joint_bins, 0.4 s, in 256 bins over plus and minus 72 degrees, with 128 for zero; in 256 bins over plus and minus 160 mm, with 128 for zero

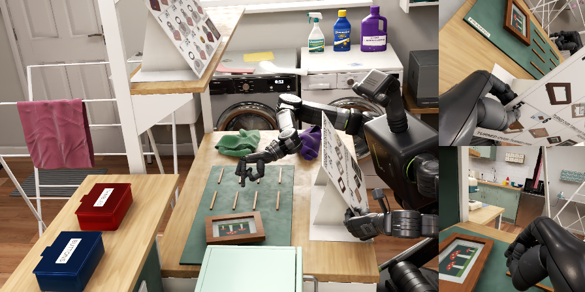R joints 122 23 -95 101 37 -68 115, 663 27 111, 50 42 -76, 87 -27 42, 0, tips 22 44 81, 17 48 125, 6 43 75, -10 40 66, -23 39 60. L joints 98 102 -72 117 -29 62 -137, 385 285 103, -25 -95 -19, -86 13 49, 0, tips 15 -39 124, 24 -52 125, 6 -53 125, -9 -40 58, -21 -39 53. Torso joints 115. Base. Camera 956 1496 975, -14 -89 -43, -98 19 -9

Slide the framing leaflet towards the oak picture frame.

128 128 128 128 128 128 128 0 128 128 128 128 128 128 128 128 128 128 128 128 128 128 128 127 121 129 107 129 141 120 1 128 128 128 128 128 128 128 128 128 128 127 127 128 127 127 128 128 128 128
